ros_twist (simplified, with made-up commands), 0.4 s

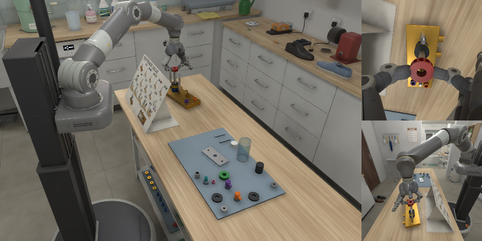R 509 577 176, -1 0 -100, 89 46 -1, 34, tips 0 -30 157, 30 108 170, 0 27 159, -30 102 174. Base. Camera 268 -1061 936, 14 81 -57, 99 -17 0

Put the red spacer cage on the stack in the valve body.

twist: {linear: {x: 0.001, y: 0.000, z: -0.098}, angular: {x: 0.00, y: 0.00, z: 0.00}}
gripper: {position: 0.020}
thumb: {thumb_x: 0.000, thumb_y: 0.000, thumb_z: 0.000}
index: {index_x: 0.000, index_y: 0.000, index_z: 0.000}
middle: {middle_x: 0.000, middle_y: 0.000, middle_z: 0.000}
ring: {ring_x: 0.000, ring_y: 0.000, ring_z: 0.000}
cmd_vel: {linear: {x: 0.000, y: 0.000}, angular: {z: 0.000}}
